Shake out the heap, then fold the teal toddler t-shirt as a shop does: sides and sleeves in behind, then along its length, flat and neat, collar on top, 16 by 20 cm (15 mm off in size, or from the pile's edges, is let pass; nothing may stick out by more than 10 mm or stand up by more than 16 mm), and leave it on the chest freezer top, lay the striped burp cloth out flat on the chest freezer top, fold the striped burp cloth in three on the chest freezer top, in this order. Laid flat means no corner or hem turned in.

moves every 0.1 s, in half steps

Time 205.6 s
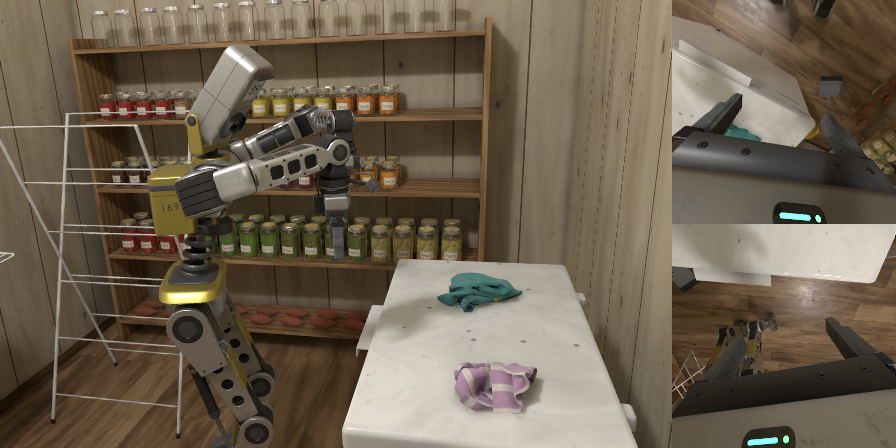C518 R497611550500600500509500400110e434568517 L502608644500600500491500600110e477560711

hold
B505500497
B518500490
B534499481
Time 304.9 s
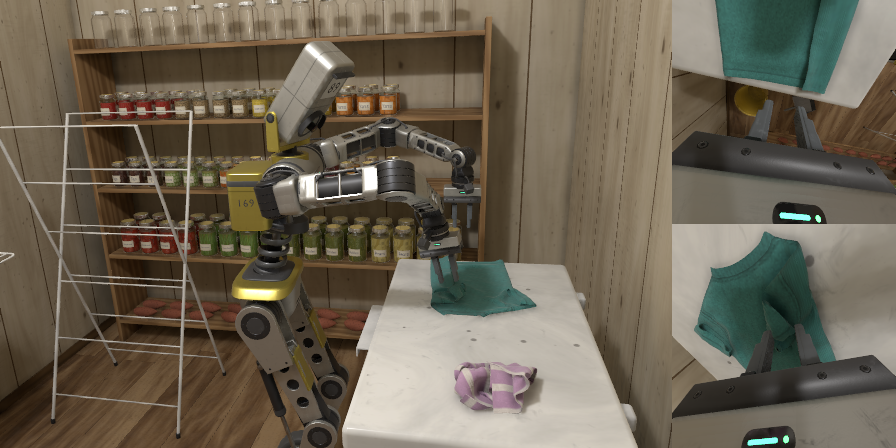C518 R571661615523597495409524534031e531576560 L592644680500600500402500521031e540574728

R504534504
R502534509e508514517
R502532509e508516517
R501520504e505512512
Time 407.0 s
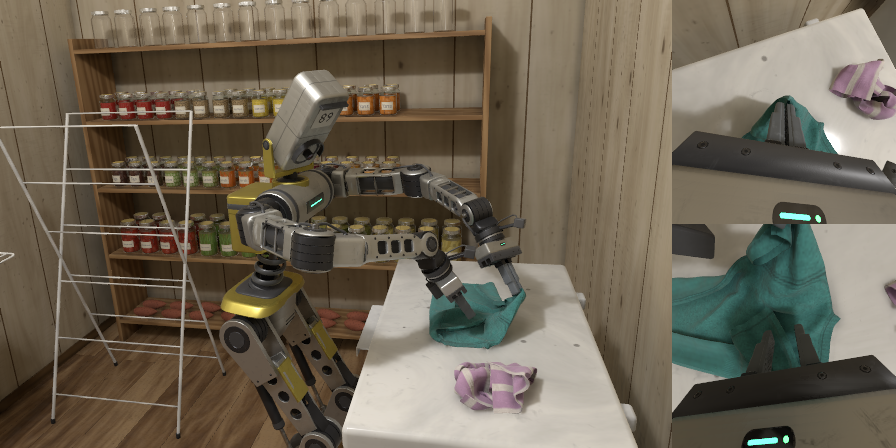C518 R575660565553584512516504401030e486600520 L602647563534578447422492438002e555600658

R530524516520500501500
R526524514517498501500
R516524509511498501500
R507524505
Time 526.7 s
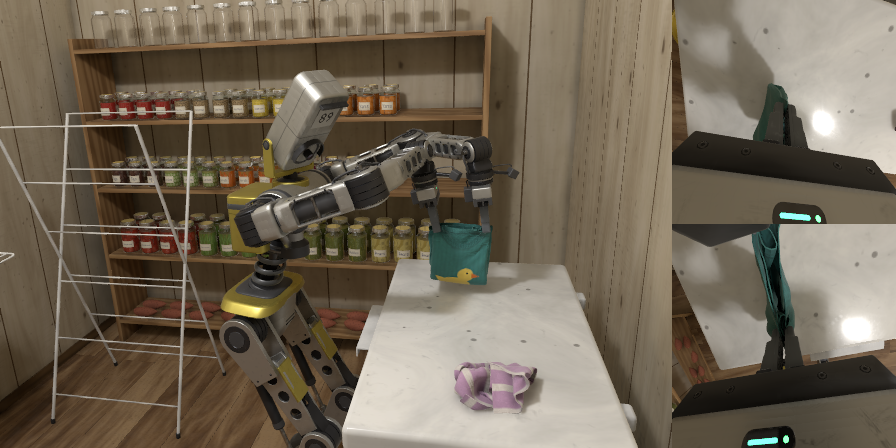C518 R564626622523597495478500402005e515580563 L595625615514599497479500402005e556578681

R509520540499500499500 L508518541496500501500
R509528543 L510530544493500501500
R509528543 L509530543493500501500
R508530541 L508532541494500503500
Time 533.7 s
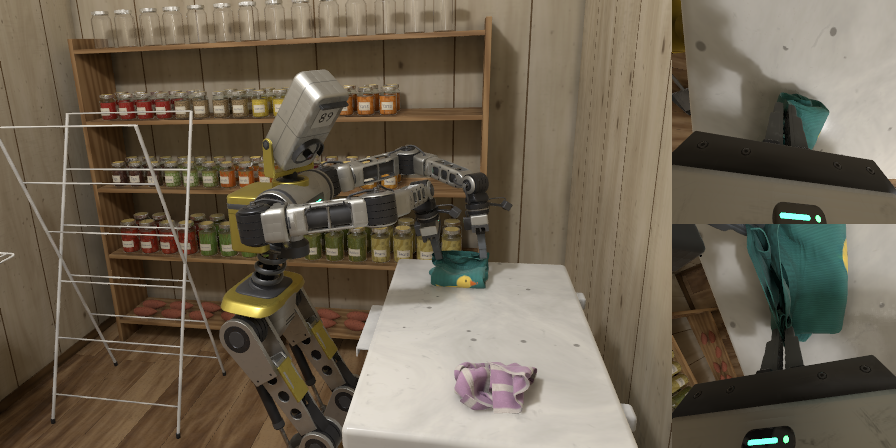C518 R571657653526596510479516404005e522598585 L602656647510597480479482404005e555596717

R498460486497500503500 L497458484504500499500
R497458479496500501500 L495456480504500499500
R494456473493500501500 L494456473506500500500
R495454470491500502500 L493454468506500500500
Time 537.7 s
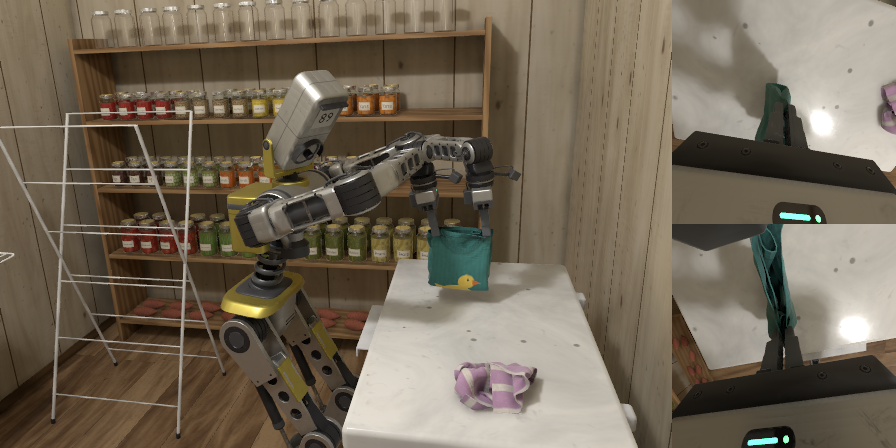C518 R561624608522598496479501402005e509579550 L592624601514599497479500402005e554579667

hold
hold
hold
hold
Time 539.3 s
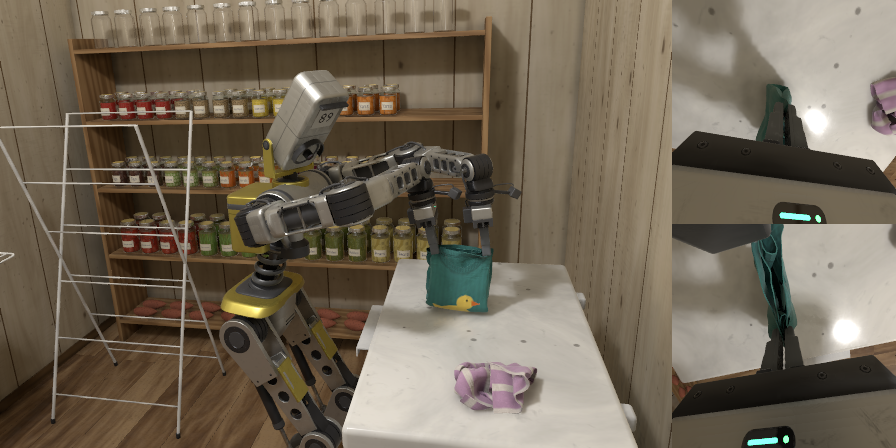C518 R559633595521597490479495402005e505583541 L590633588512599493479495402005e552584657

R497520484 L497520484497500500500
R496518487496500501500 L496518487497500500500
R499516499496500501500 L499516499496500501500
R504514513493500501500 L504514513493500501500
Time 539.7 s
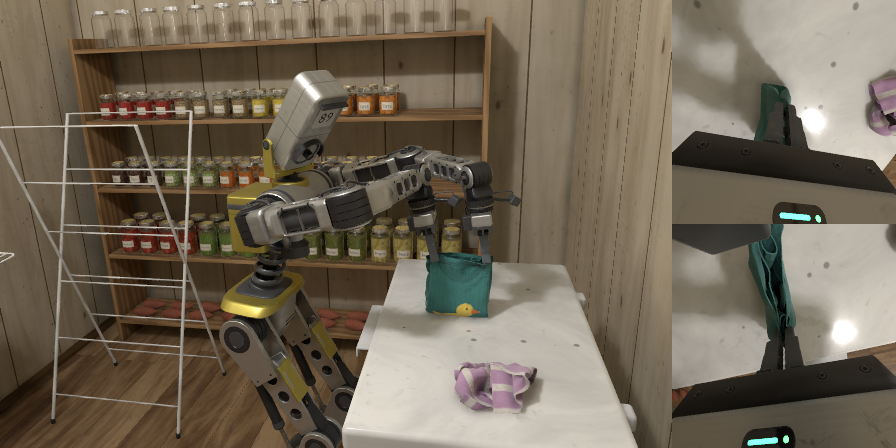C518 R558637592520597488479492403005e505585540 L589637586512599490479493402005e552586657

R505512520493500501500 L506512522493500501500
R503512521493500501500 L505512520493500501500
R503512519493502501500 L502512517494500503500
R505512520493500501500 L505512520494500503500
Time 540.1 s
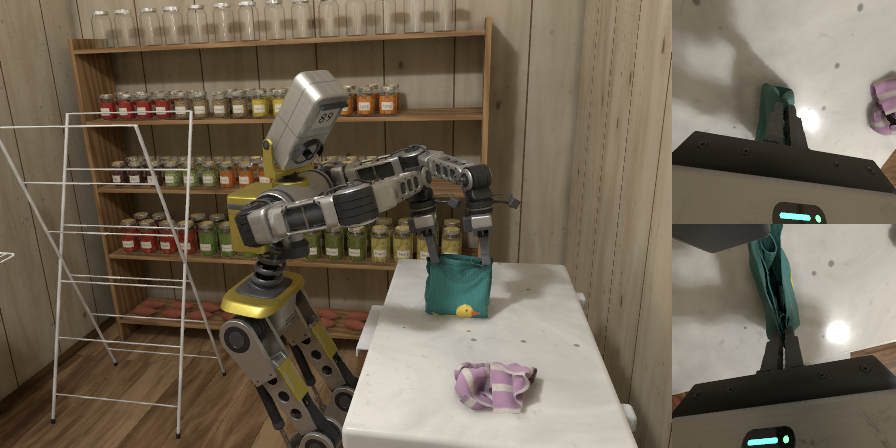C518 R559639597520597483478487403005e509585546 L590639590511598485479488403005e556587665

R504510526493500501500 L506510527493500501500
R507510532491500502500 L505510533491500502500
R507510534491500502500 L507510534491500502500
R507510534490500501500 L507510534491500502500
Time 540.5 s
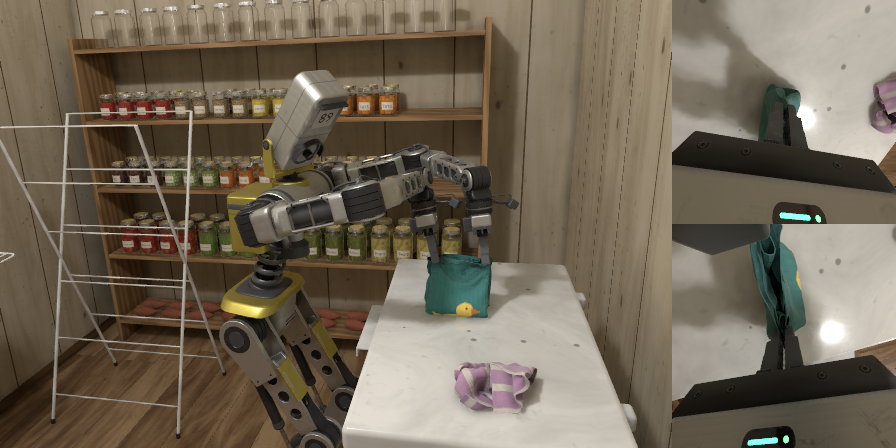C518 R560642603518596477479481404005e513585554 L591642597510597480479482404005e559589674

R508508533490500501500 L507508534491500502500e506500551
R507508534490500501500 L507508534491500502500
R507510534491500502500 L508510533490500501500
R507514534493500501500 L507514534490500501500
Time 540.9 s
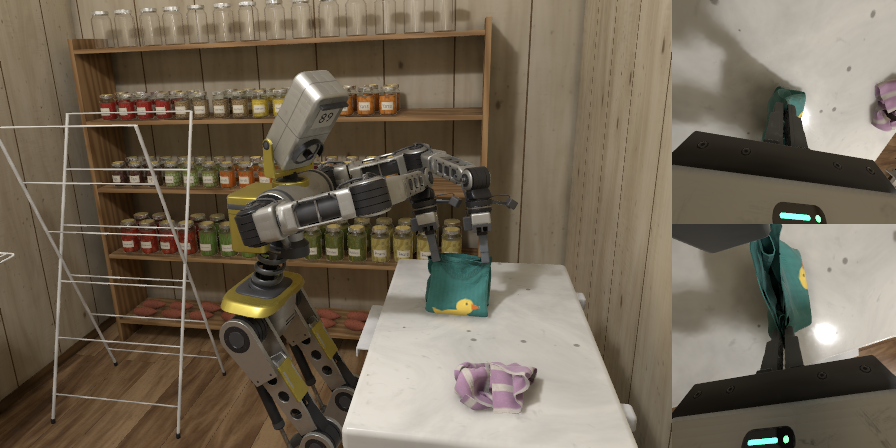C518 R562644610517594471479475406005e517585564 L593644604509596473480475405005e560590685

R507514534493500501500 L507514534491500502500
R507514534493500501500 L507512534491500502500
R507512534493500501500 L507514534490500504500
R507512532 L508512533491500502500
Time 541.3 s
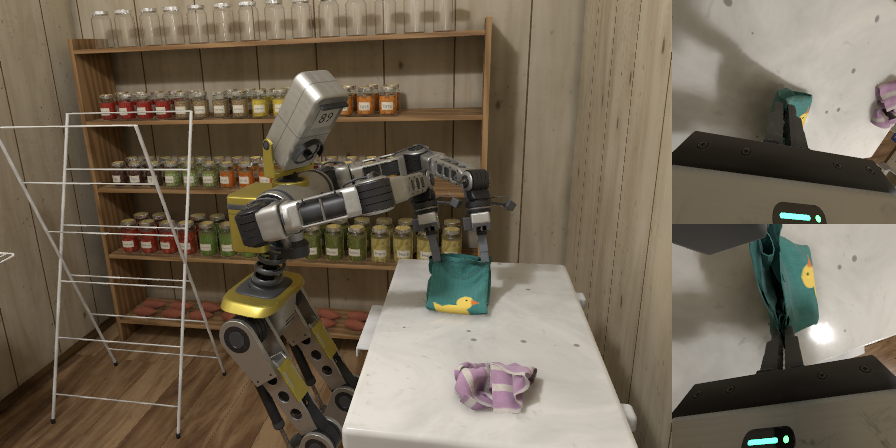C518 R563647617516593466479470407005e520587573 L594646611507594467480468407005e560593695

R505508520497500500500 L505508520
L500502506497500500500
hold
hold
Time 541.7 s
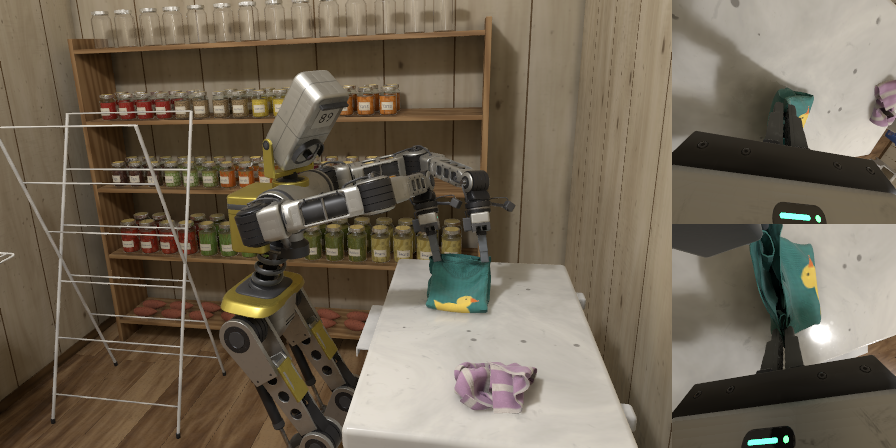C518 R564648620516592465479469407005e520588576 L595647614507593464480466408005e560594699

hold
hold
R500500500499500501500
hold
hold
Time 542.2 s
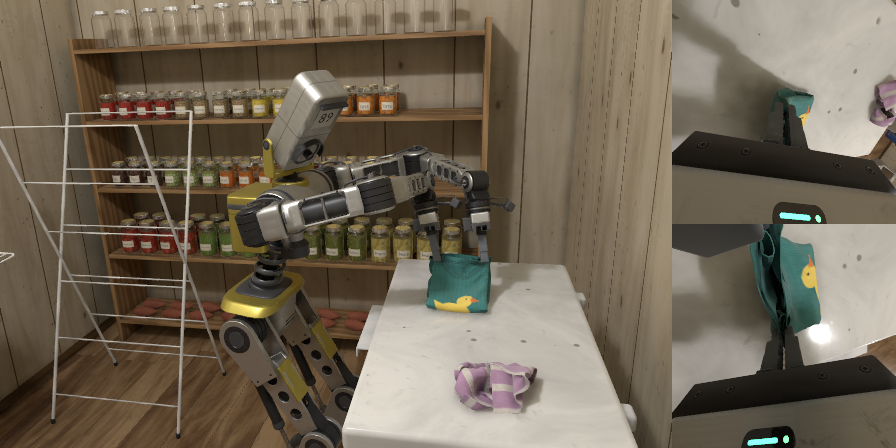C518 R564648620516592465479469407005e520588577 L595647614507593464480466408005e560594699

hold
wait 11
R502506514504500499500 L505506514
R506512527509500498500 L507514529500502500500
R508514536510500499500 L508518536
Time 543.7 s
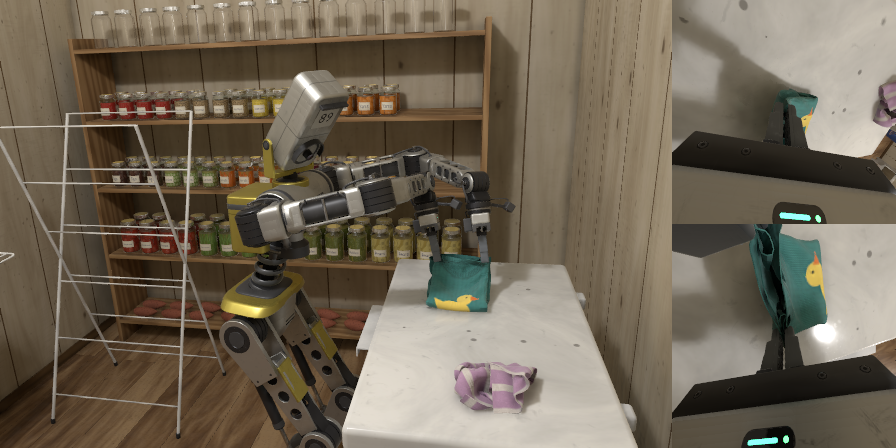C518 R565649624516594469479473406005e521589578 L596649618506593464480466408005e560595701

R508514536510498499500 L507516534
R507514534511498498500 L507514534
R507516534511500498500 L507516534
R507516534513500496500 L507518534503500500500
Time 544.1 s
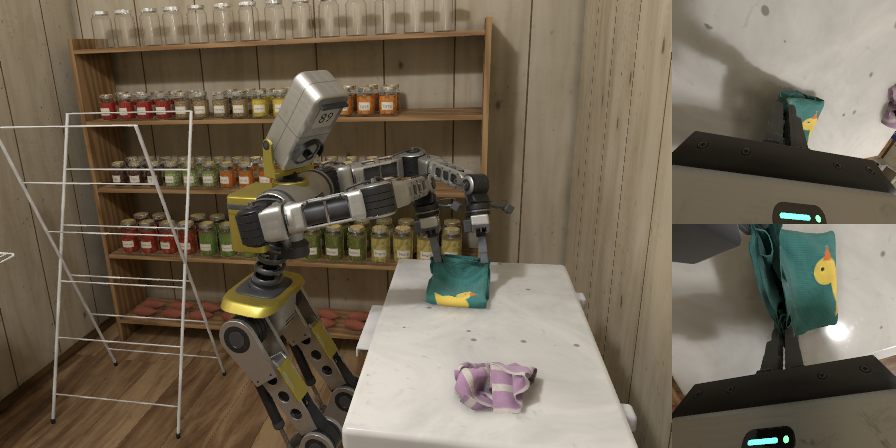C518 R566652630517596476479480404005e522592581 L597652624506593464480466408005e559597707

R507518534516500497500 L507520534
R507520534516500497500 L507518534504500499500
R508520536516500497500 L507520534504500499500
R507518534516500497500 L507520534506500500500
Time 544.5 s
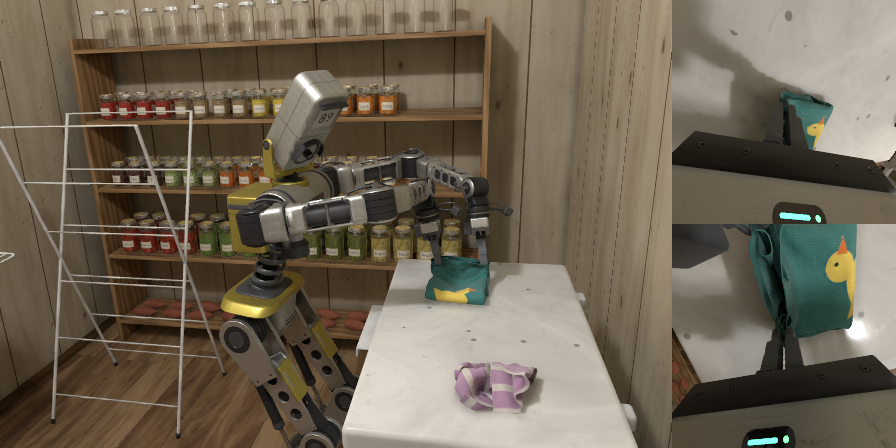C518 R568657639520597488479492403005e522595582 L599657632507594467479469407005e558598711

R508518533516500497500 L508520533506500500500
R507518532516500497500 L508516533504500499500
R507518532514500498500 L507516532504500499500
R507516532513500496500 L505516530504500499500
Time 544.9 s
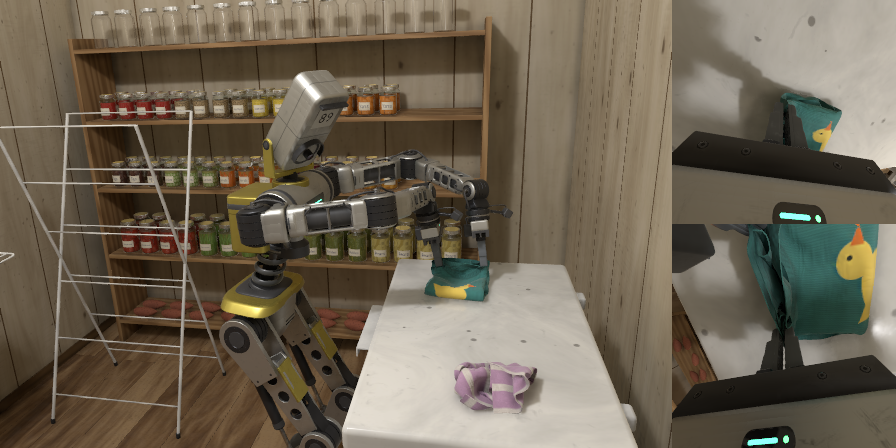C518 R570660644522598497479502402005e523599583 L600660638507595470479472406005e557600715

R507514532513500496500 L505516530504500499500
R505514530513500496500 L507516532504500499500
R504514529511500498500 L507514529504500499500
R503510519509500498500 L503508519504500499500
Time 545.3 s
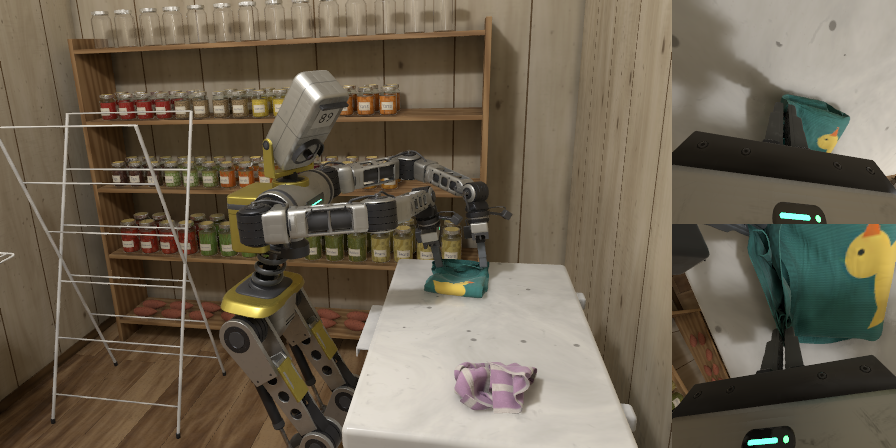C518 R571664652524597506479511403005e523602585 L602664645508596473479476405005e555601717

hold
L500500500
hold
hold
R493500495499490501500 L496500504499490501500
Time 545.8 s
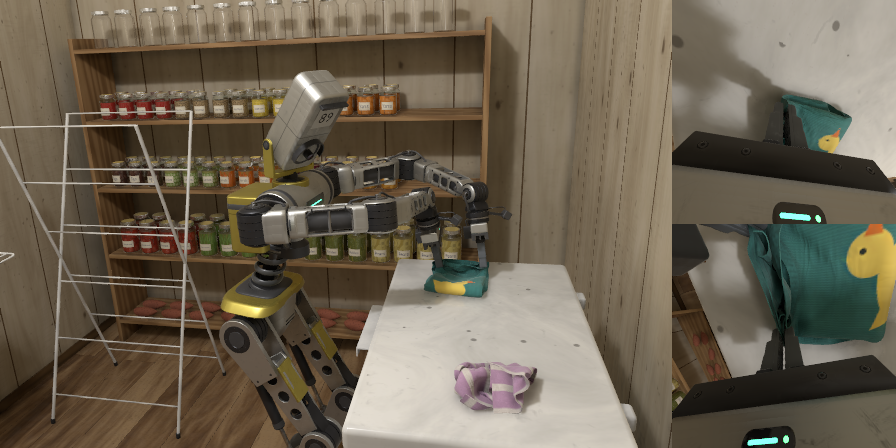C518 R571664652525597507479512403005e523603585 L602664646508596474479476405005e555601718

R488500489496480501500 L490500509497480503500
R485500489496476501500 L485500513496476501500e487494525
R485502489496476501500 L487500512496476501500e489492521
R485502489494476500500 L487500512496476501500e487492522
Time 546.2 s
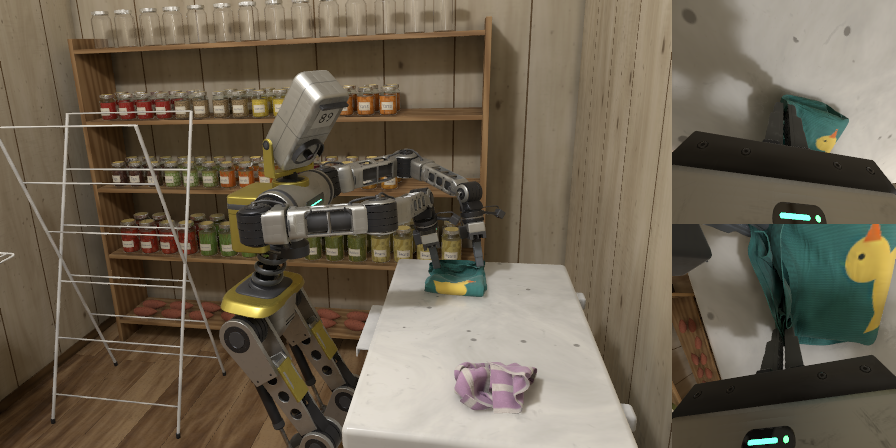C518 R568664650523597508494509401005e523602582 L599664648511596473494474404005e553600722

R486502488493476501500 L487502512496476501500
R488502489492478500500 L487502512496480501500
R489502491489482499500 L487502509493482501500
R491502490487482498500 L487502509492482500500
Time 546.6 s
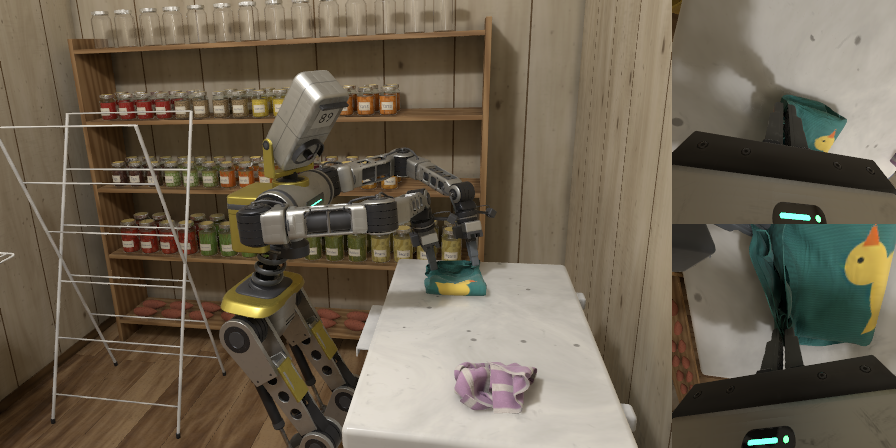C518 R566664648522597506509504400005e523601580 L597664650515595472508471405005e551600726

R489502491487482498500 L487504512492482500500
R491502490487482498500 L488502511493484501500
R492502491487482498500 L488502511493484501500
R492502491487482498500 L488502508493482498500
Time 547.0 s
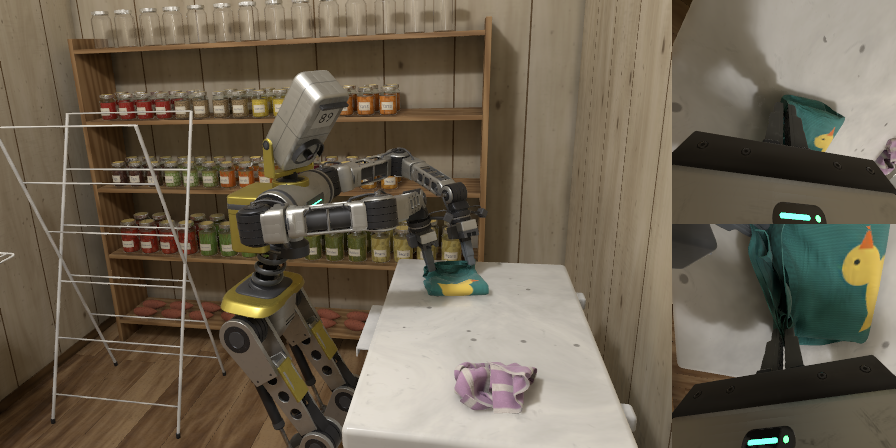C518 R564664645523597499523493403005e523600581 L594664653519593468521464409005e548601731

R490502492487482498500 L487504509493482498500
R492502491488484495500 L487502509493484498500
R493504493486484494500 L488504508492486497500
R495504494486486494500 L488504508492486497500
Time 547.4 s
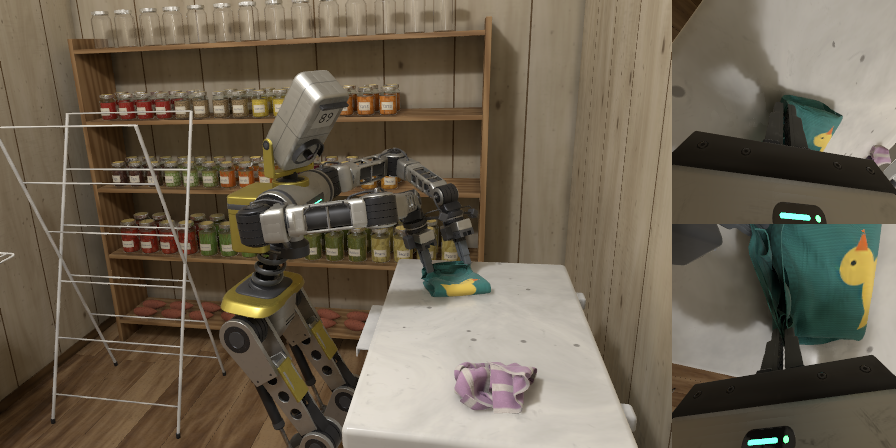C518 R562665644527596493534483407005e522598581 L591665654525591466531459414005e544602736

R495502494483486493500 L488504508490486498500
R495502494483486493500 L488502508489486497500
R493502493485486492500 L488502508490488495500
R495502494486486494500 L487504506492488497500
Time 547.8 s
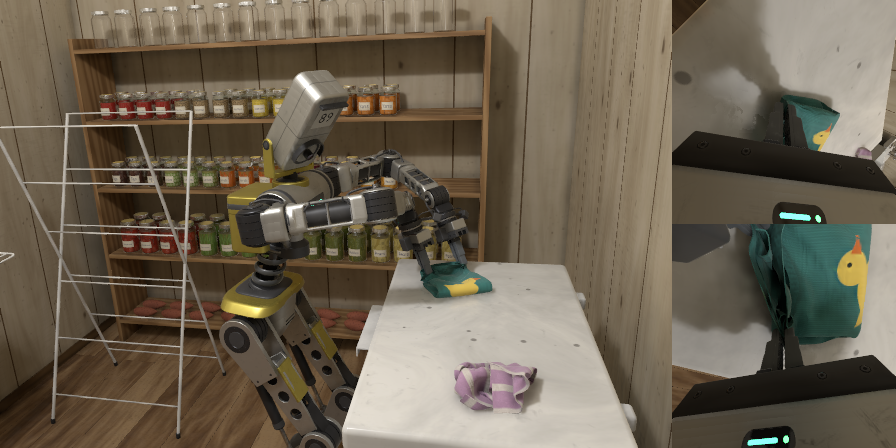C518 R561666643532594486541473413005e522596584 L589666656530588462538453421005e540603740

R496502493486484494500 L487504506492486497500
R496504493485486492500 L488502508490486495500
R495504494485486492500 L490502507490486495500
R495502494485486492500 L490504507490488495500
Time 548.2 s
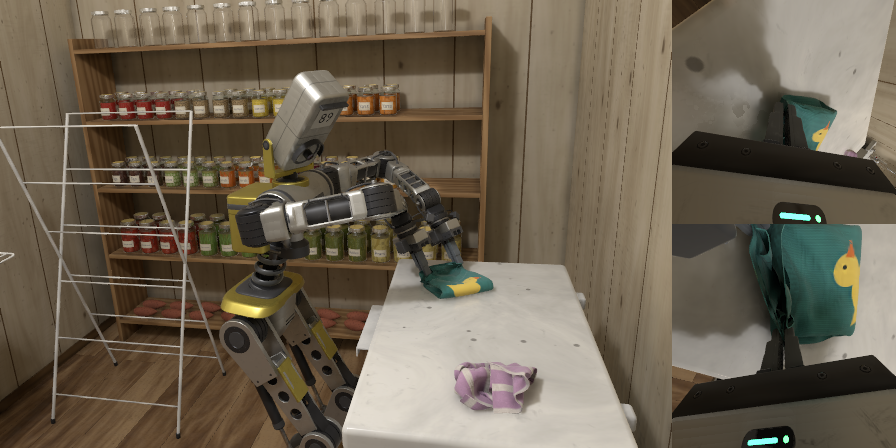C518 R560666641540589479549460422005e522594586 L586666658537584460545446429005e537605744

R497504494485488489500 L488504505492488494500
R497504494485488486500 L488504505492488494500
R497504494485488486500e500502508 L488502505490488492500
R496504496485488489500e503518506 L488502505490490492500
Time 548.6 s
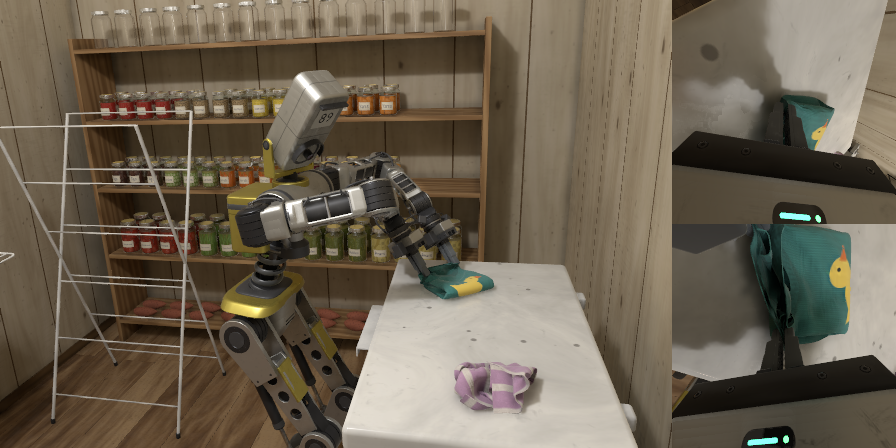C518 R559667640549583474551448432005e522593589 L584667659545579458548439437005e533606747

R496504496485488489500e504526504 L488504505490490492500
R497504497485488486500e503522503 L490504507490488492500
R497504494485488486500 L488504505490488492500
R497504494485488486500e501516507 L488504505492488494500
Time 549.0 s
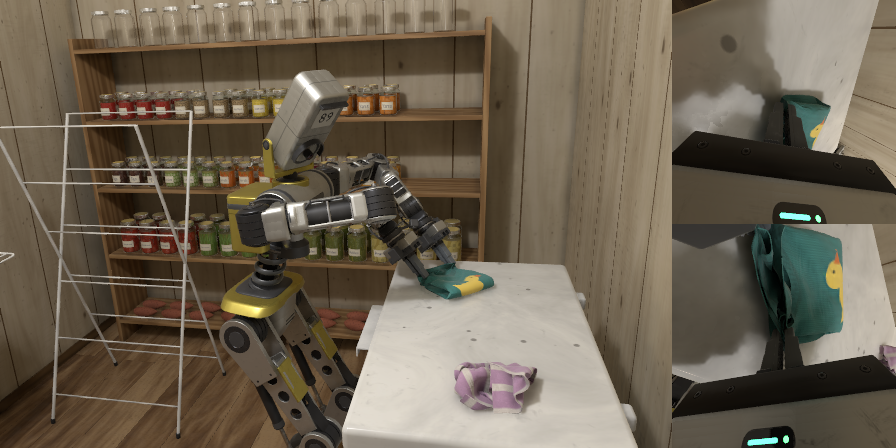C518 R558668639557576470552438441005e522597590 L582668660552574456549433444005e529608749

R499502496485488486500e501518504 L488502505492490494500
R497504497485490489500 L488502505490490492500
R497502497485490489500 L490502507490490492500
L494502503
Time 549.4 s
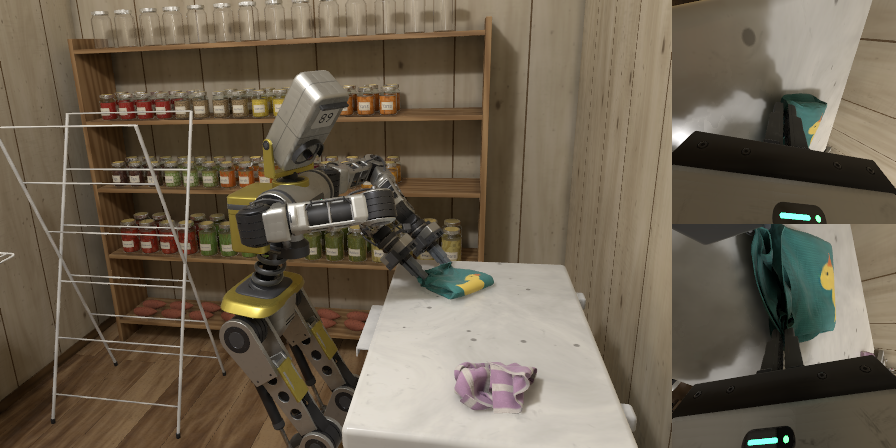C518 R558668638567566467550427454005e522599592 L579668661560567456549426454005e527609751

R499500499497498497500 L497502500499498499500
hold
hold
hold
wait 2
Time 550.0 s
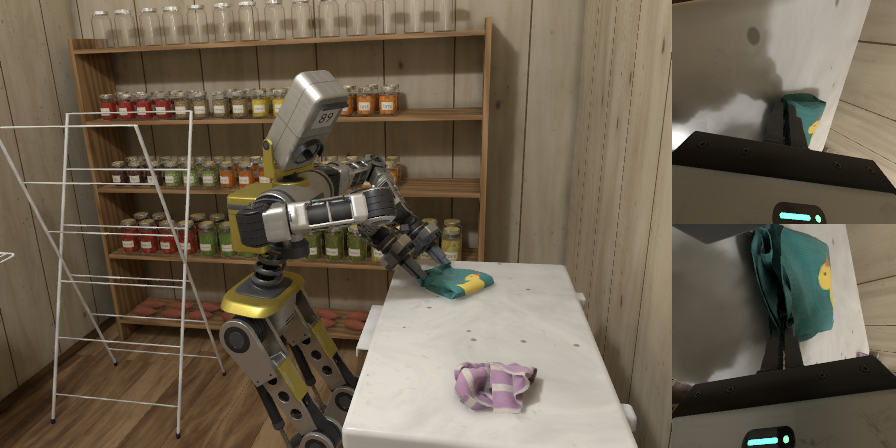C518 R557668638568565467549426455005e522599592 L579669661560566456549425455005e527609751

R500500500500498500510 L501498501500498500503
R499500501500498500506 L500498503500498500506
L497498503
R497500503500500500511 L497498503500500500505
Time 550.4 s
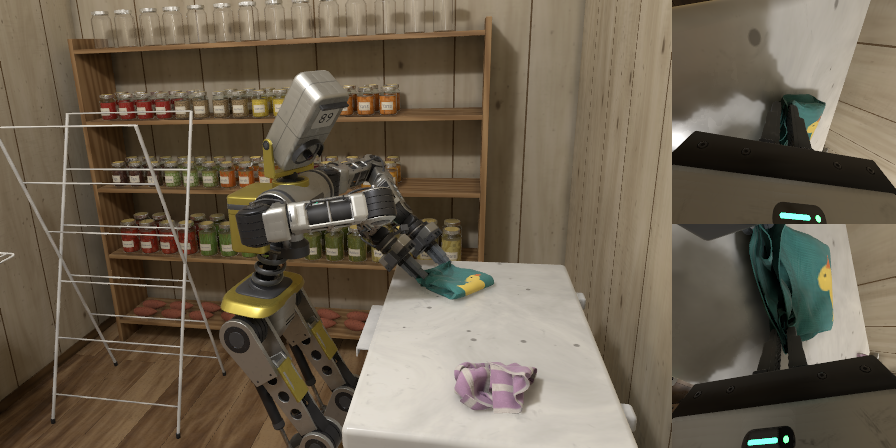C518 R557668638569565468550426455011e522599592 L579668662561566457550425455011e526609751

L497498503
R497498503 L497498503
R491498508e500506500 L491496508501500501500
R485496513501500501500e501516501 L484496512503500503500
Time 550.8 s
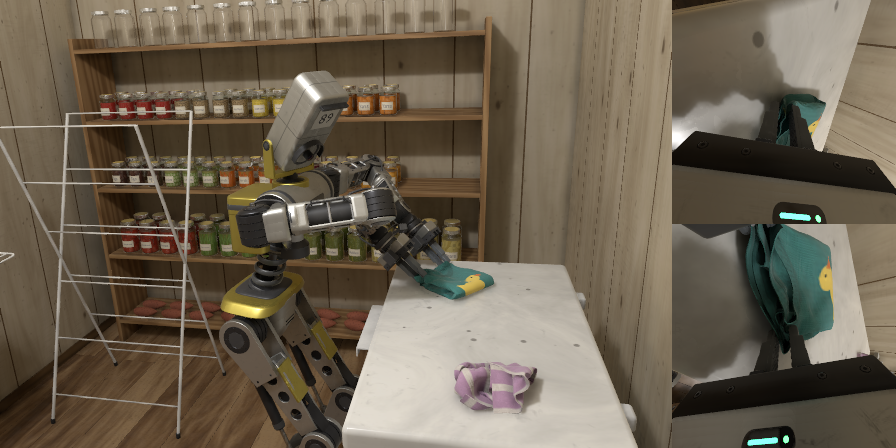C518 R556668639569565468550426455016e522599592 L578668663561567457550426455016e525609752

R482496516e501518501 L481496515
R482496516503500503503e501520499 L482496516503500503503
R481498517e501530499 L482498516
R484492515503500503497e502528496 L485494516503500503500
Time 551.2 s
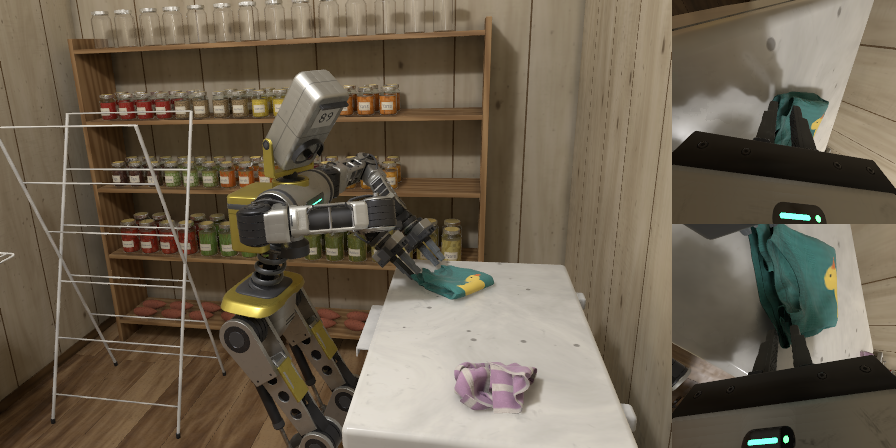C518 R552667643567567469551428454019e522604593 L573667666559569458551428454019e520608755

R485476513511500512500 L486476515511500512500
R487456512517500519500 L487456512517500519500
R487446509521500524500 L485446511521500524500
R488448511520500522500 L485450511521500524500
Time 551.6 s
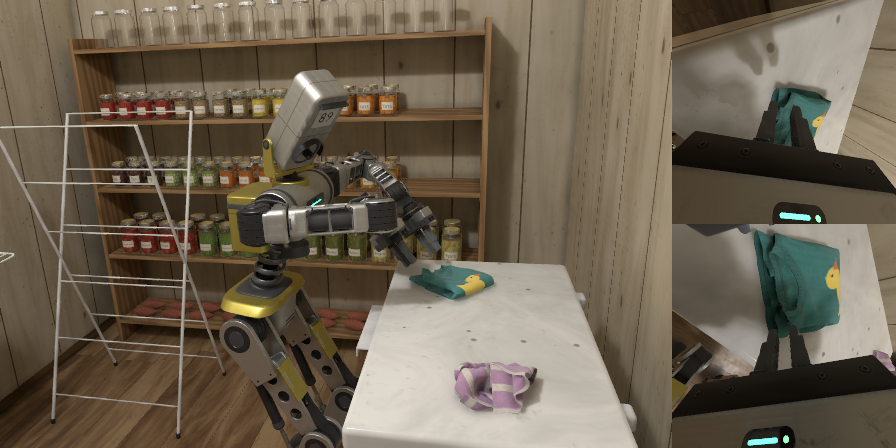C518 R549658646557579479561442445016e523603587 L570657669549581468560442446019e520606755

R493468507513500515500 L491468505515500516500
R497490503505500506503
L500500500
hold
L500500500
hold
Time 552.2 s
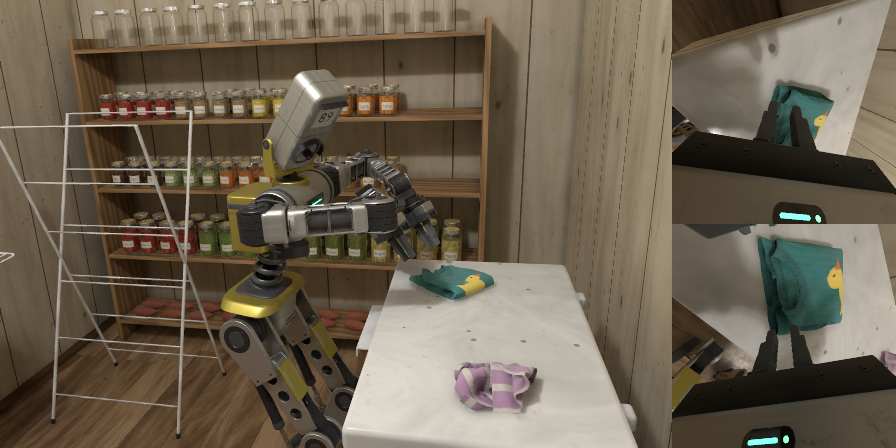C518 R548655646553583482563447443019e523602584 L570655670545585472563447443019e522605754

hold
R500500479510504502495 L492498491500508506503
R498500459522510504491e498520429 L485498481499514511505
R499500448529512506500 L482498474499518514500
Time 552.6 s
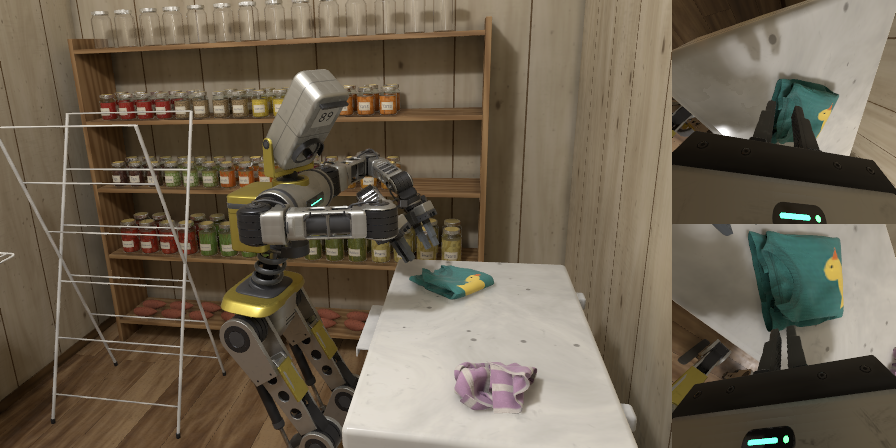C518 R548655641551585489561455435010e523604577 L568654667538587469562450439024e523605753

R498500450529512506500 L482498474499518514503
R498500450527512506500 L481496476499518514500
R498500450527512506490 L481496476499518514503
R498500450527514506500 L481496476499518514500
